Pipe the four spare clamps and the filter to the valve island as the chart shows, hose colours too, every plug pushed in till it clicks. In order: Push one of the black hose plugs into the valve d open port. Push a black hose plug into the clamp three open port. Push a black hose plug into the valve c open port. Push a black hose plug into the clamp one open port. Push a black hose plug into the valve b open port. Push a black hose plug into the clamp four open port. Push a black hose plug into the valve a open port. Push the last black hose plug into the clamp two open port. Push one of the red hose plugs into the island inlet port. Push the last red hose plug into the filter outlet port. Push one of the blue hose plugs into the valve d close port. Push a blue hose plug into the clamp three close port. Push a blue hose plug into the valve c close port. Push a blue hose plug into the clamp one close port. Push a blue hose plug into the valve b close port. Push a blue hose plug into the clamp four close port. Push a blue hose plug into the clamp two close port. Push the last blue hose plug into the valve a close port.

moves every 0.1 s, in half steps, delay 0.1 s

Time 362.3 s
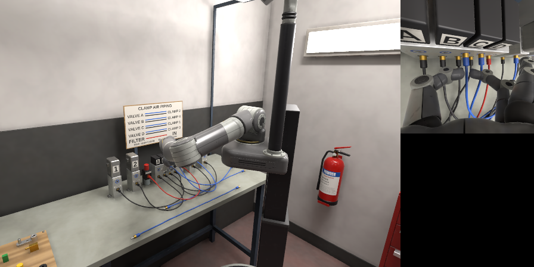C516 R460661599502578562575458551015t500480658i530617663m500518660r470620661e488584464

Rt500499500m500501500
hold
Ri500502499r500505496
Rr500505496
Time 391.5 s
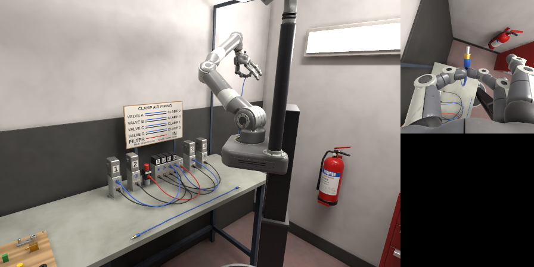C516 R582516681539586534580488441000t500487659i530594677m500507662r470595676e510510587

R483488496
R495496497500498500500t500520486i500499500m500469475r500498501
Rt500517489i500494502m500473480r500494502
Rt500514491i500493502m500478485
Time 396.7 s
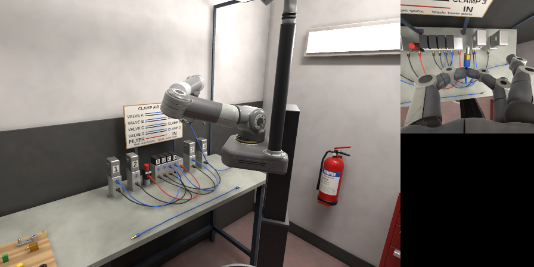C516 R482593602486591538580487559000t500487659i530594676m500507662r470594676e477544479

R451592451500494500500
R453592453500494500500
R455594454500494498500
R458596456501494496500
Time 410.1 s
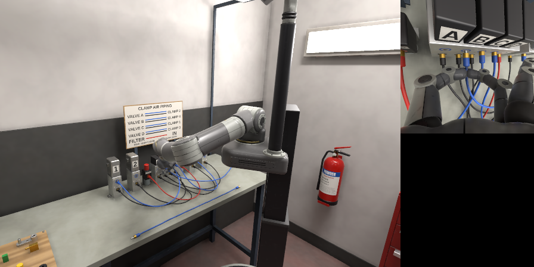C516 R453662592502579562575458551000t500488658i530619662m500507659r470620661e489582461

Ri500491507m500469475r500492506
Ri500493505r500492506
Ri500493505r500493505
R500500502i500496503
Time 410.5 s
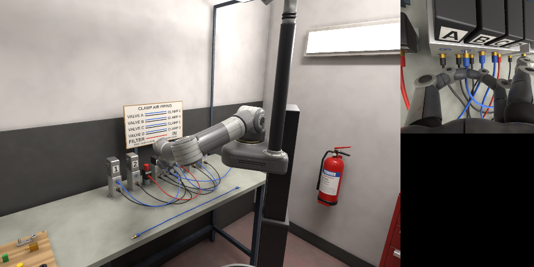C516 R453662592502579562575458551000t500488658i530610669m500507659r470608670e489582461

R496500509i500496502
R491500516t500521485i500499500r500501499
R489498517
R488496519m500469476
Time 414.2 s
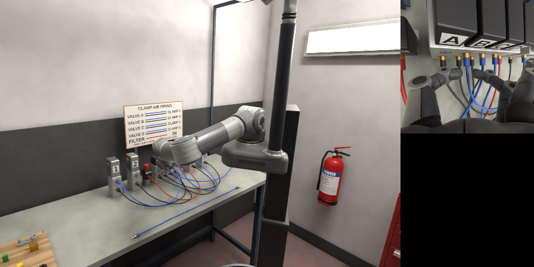C516 R452663593502579562575458551019t500478658i530624657m500520660r470621660e488581463

Rm500499500
Rr500501499
hold
R501492494
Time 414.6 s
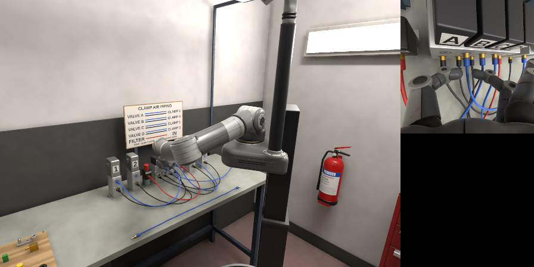C516 R452663593502579562575458551017t500479658i530625657m500519660r470625656e488581463

R501480484
R510468469
R530458457
R558464473498508502500e529472463
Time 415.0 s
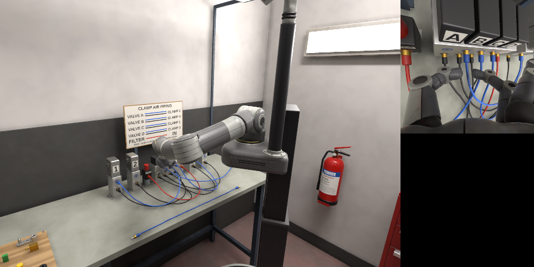C516 R454657588502578562575458551017t500479658i530625657m500519660r470625657e493576456

R585480517497518505500e501484496
R600492556495524505500e471488527
R602498574495526505500e453492549
R602500574497526507500e449498560
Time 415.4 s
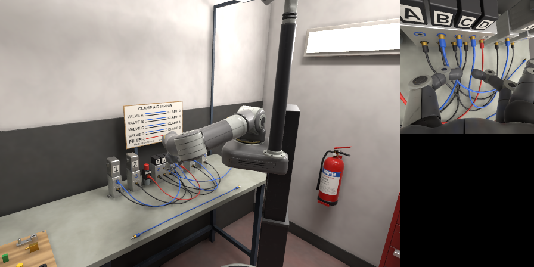C516 R473653593507580559583462541017t500479658i530625657m500519660r470625657e489573460

R601500572497526507500e447502569
R602500574497526507500e445506579
R600500577497526507500e447514589
R600500575498526509500
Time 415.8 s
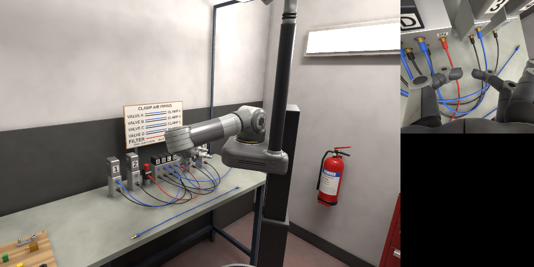C516 R496653609514582555592468524017t500479658i530625657m500519660r470625657e477575478

R599500573500526508500
R597500573500526508500
R597498573500526508500
R600498575500524508500e476516628
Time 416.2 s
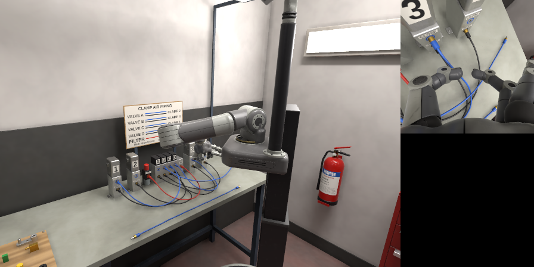C516 R518653626519584551597475505017t500479658i530625657m500519660r470625657e467577505

R600498575502524508500e487518630
R599500573502526508500e498514633
R597502573502526508500
R597512571502526508500
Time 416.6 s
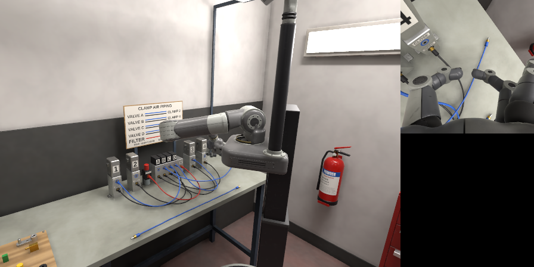C516 R540653643523585546597481486017t500479658i530625657m500519660r470625657e467579536

R594532568503524505500
R580552559503520505500
R559566547503516505500e537554568
R542564532503510503500
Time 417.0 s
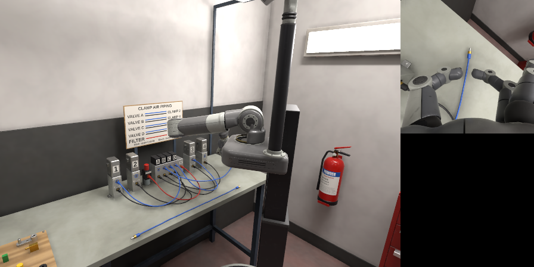C516 R560662657527586543594486469017t500479658i530625657m500519660r470625657e475587559

R527552519502506502500
R512534510502504500500
R502516502
R498502498502500500500
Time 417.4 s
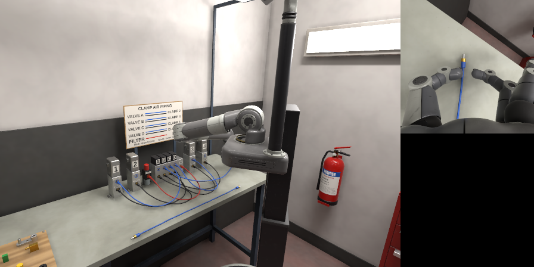C516 R566672661528586542593488464017t500479658i530625657m500519660r470625657e478592563

hold
hold
hold
R498524498
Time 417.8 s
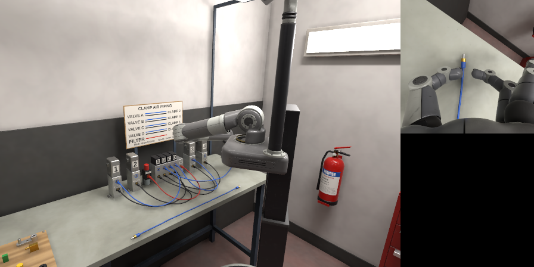C516 R565672661528586543593488464017t500479658i530625657m500519660r470625657e478592563

R497546497500502500500
R497550497
R498544498e508532490
R500534498
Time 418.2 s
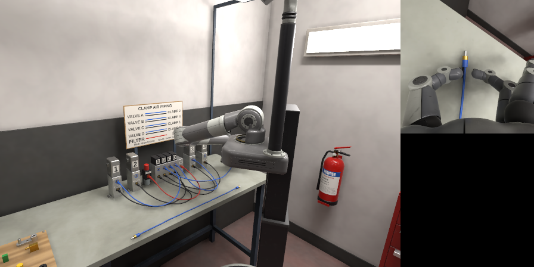C516 R565682660528586542592488464017t500479658i530625657m500519660r470625657e480598561

R500524498
hold
R502508498
Rt500503501m500495500
hold
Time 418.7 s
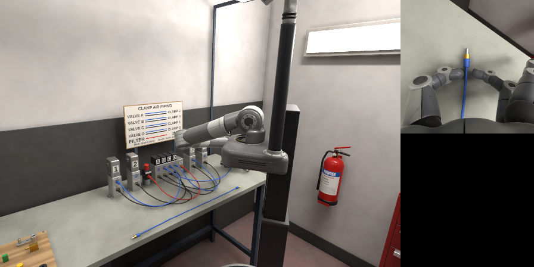C516 R564685660528586543592488463016t500480656i530625657m500519660r470625657e480600561

hold
Rt500502502m500495500
Rt500502502m500495500
hold
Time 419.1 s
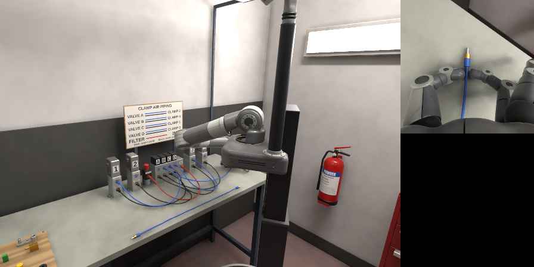C516 R564685660528586543592488463007t500483656i530625657m500513660r470625657e480600561

Rt500502501m500495500
Rt500503501m500495500
Rm500495500
Rt500503501m500495500
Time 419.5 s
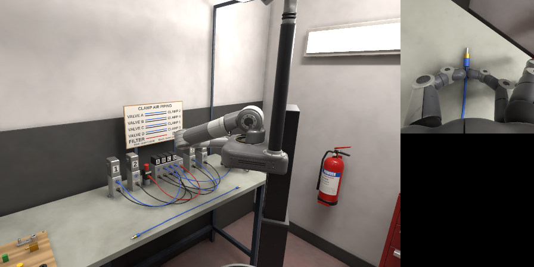C516 R564685660528586543592488464000t500486657i530625657m500509660r470625657e480600561

Rt500499501m500498499
Rt500507496i500497502m500486491r500497503
Rt500515491i500494505m500475481r500493506
Rt500521487i500493506m500467473r500493506
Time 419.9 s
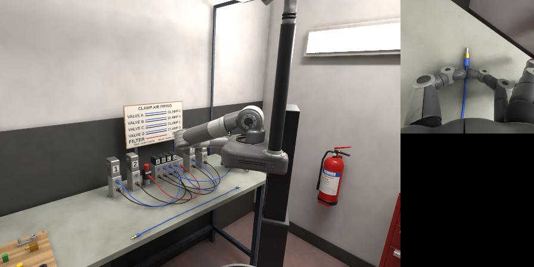C516 R564685660528586543592488464000t500486656i530623658m500508660r470624658e480600561

R502498500i500492506r500492506
R502488500i500492506r500492506
R502474502t500520486i500492506m500466472r500492506
R500460500t500518488i500492505m500470476r500492505
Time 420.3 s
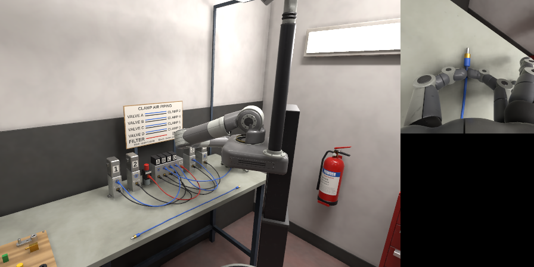C516 R565683660528586542592488464000t500487657i530614665m500508661r470614665e479598561

R500456500t500515491i500492505m500474481r500492505
R500458500t500512493i500492505m500479485r500492505e492478502
R500468500t500510495i500492505m500481488r500492505
Rt500510494i500492505r500492505
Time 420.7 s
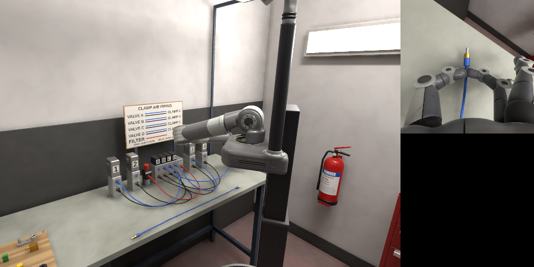C516 R565674660528586543592488464000t500487658i530605671m500508662r470605671e478593561

Ri500493503
R500500502i500496502r500497501
hold
Ri500497501
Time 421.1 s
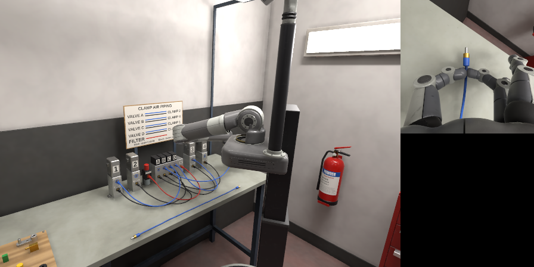C516 R565673660528586542592488464000t500486658i530597676m500508662r470598675e478593562

Ri500498501r500498501
R498496498r500496501
R486474491500490498500i500499500
R472448482499476496500
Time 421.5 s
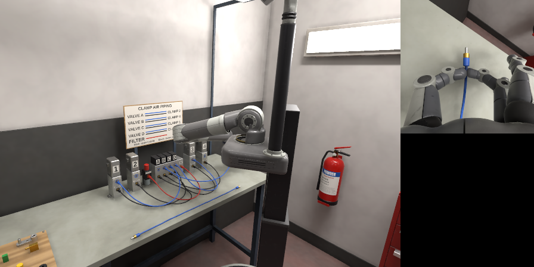C516 R563671659527586543593487467000t500486658i530595676m500508662r470594676e476592560

R459430470501464496500t500512493m500480486e475480452
R449426464501456494500t500514491i500501500m500476483r500501500
R443440463501450494500t500516489m500474480
R443462463501450494500t500518488m500471477
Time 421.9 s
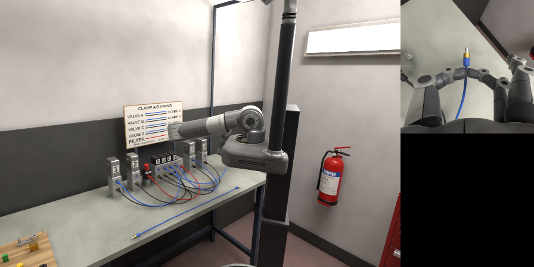C516 R552656652516584551598483498000t500487658i530595676m500507662r470595676e471587548

R443482463501450494500t500520486m500468474
R443496461501450496500t500522484m500466471e497524449
R443502461503450495500e501530449
R441506463503448495500
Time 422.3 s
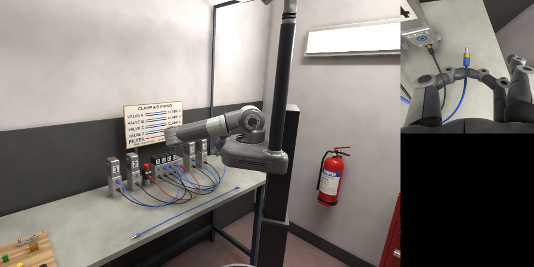C516 R539653644499583556591477535000t500487658i530595677m500507662r470595676e469591535

R437516475503452497500
R438528489503460497500
R452534506502476500500
R471532516
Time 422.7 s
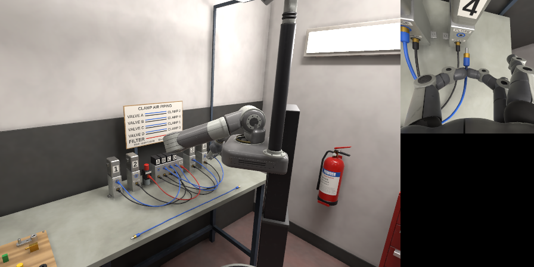C516 R526658641485581556576473559000t500487658i530595677m500507662r470595676e471596528

R488522513498498500500t500521485i500499500m500467473r500499500
Rt500518488i500498500m500471478r500498501
Rt500517489m500472479r500498501
Rt500514491i500496501m500477484r500496502
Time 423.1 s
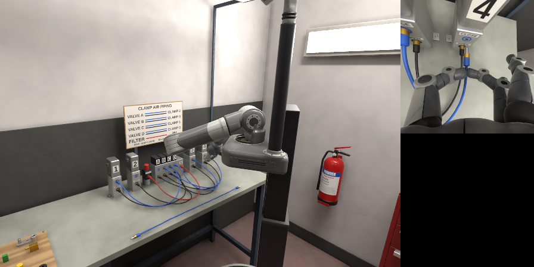C516 R524661643485582555576474560000t500487659i530593677m500507662r470593677e471597529

Rt500511493i500498501m500481487r500497501
Ri500500501r500499500
Ri500502500r500502499
Ri500502499
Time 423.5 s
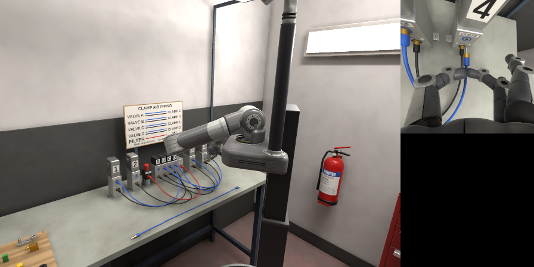C516 R524661643485582555576474560000t500487659i530593677m500508662r470592677e471597529

R498500502r500503499
R492500510503498503500i500501499
R487500515505496505500e507516503
R487500517504496501500
R487500515502498502500i500501500
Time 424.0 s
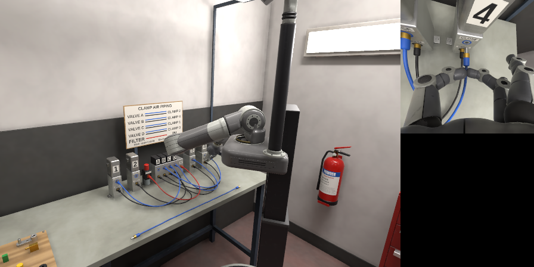C516 R522661645482580557575474560000t500487659i530594677m500508662r470594677e472599530

R488500513
R490500512
R490500512
R487500515t500514491m500477484
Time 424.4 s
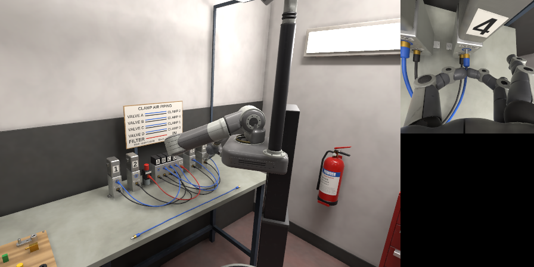C516 R520661648481580557575474561000t500487659i530595676m500508662r470594677e472599531

R485498517t500516490m500474481
R484498520t500518488m500471478
R481498518t500519487m500469475
R479500519t500521485m500467472
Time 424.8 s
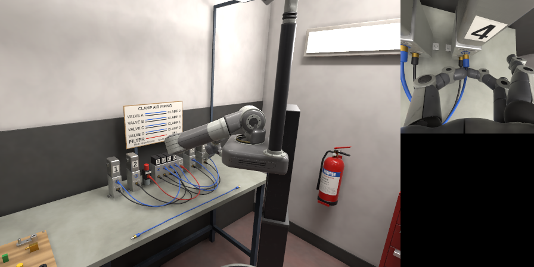C516 R520661649482580557575474561000t500487658i530595676m500507662r470594677e472598532

R479500517t500522485m500465471
R479500515
R484498510
R493500504
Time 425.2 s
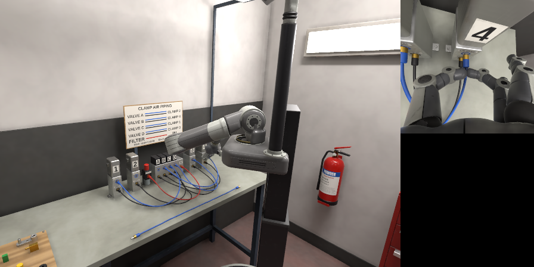C516 R518661650482580557575474561000t500487658i530595676m500507662r470594677e472598532

R500500498
R503498495t500522484
R503498495m500465470
Rt500521485i500499500m500466472
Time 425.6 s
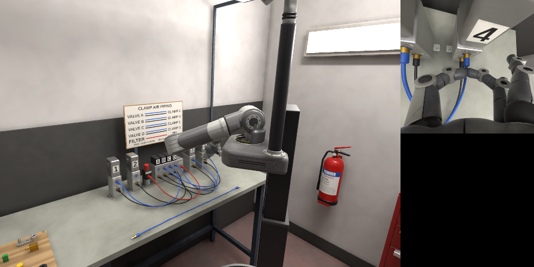C516 R519661649481580557575474561000t500487659i530595676m500507662r470594677e471598532

Rt500518488i500496501m500470477r500497501
Rt500515490i500494502m500475482r500494502
Rt500514491i500496502m500477484r500496502
Rt500509493i500507497m500485488r500507497
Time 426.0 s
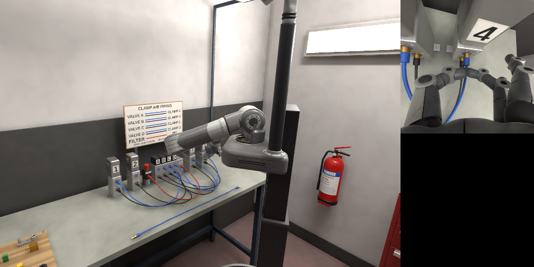C516 R519661649481580557575474561000t500487659i530590678m500507663r470590678e471598532

Rt500500497i500521490m500500494r500521490
Rt500493498i500531481m500510497r500531481
Rt500492499i500525484m500512498
Rt500492501i500515489r500515489
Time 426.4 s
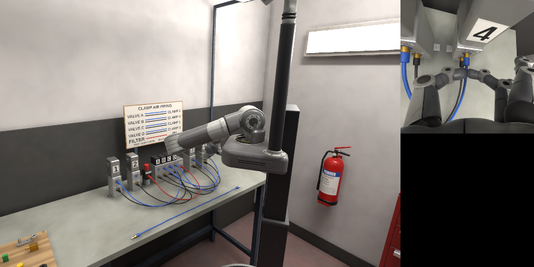C516 R519661649481580557575474561008t500483657i530617663m500514659r470617663e471598532

Rt500496501i500508494m500505501r500508494
hold
hold
Ri500502498r500501499
hold
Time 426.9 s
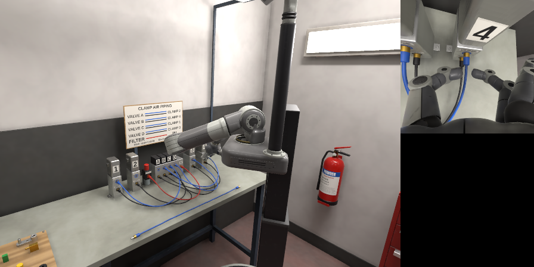C516 R519661649481580557575474561017t500479658i530623659m500519660r470623658e471598532

hold
R500498500
R502488489
R505474476497500497500
R504466452490502490500e487468468
R499466429480504484500e481448451
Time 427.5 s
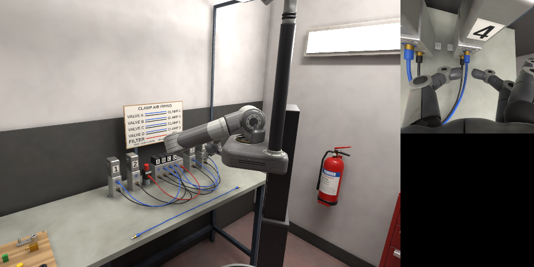C516 R520657645483581556575474561017t500479658i530623659m500519660r470623658e470594527

R483472410473504479500e480430433
R464480397471500478500e486426413
R443486396476490483500e497438398
R430492400483484489500e512458391
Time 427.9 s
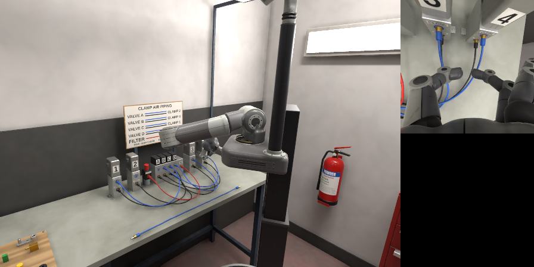C516 R514651624496591540571475565017t500479658i530623659m500519660r470623658e467580508

R421498406489480494500e522468391
R415500410489478498500e527470394
R411500410492476500500
R410500413492476500500
